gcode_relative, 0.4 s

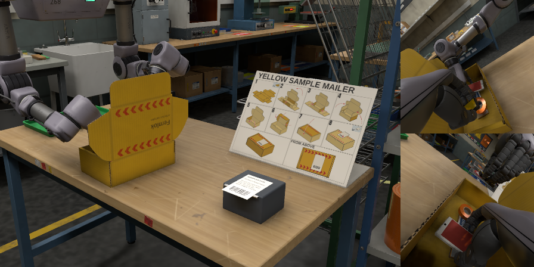R 330 -42 828, 0 3 -100, 11 99 3, 51, tips 15 10 124, 23 75 126, 5 75 125, -13 75 122, -33 70 109. L 297 82 940, 0 -3 -100, -17 98 -3, 19, tips 16 -26 124, 22 -60 126, 5 -60 125, -12 -56 122, -30 -54 109. Base. Camera 1326 -710 1342, -65 68 -33, 72 70 0

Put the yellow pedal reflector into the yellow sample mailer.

T1 G91 G1 X0.0 Y0.0 Z0.0 A0.0 B0.0 C0.0 S65.8
T1 M100 (thumb) -0.1 1.5 0.0
T1 M100 (index) 0.6 6.8 -0.6
T1 M100 (middle) 0.0 6.4 -0.6
T1 M100 (ring) -0.5 3.0 0.0
T1 M100 (little) -1.3 8.6 0.1
T2 G91 G1 X0.0 Y0.0 Z0.0 A0.0 B0.0 C0.0 S3.8
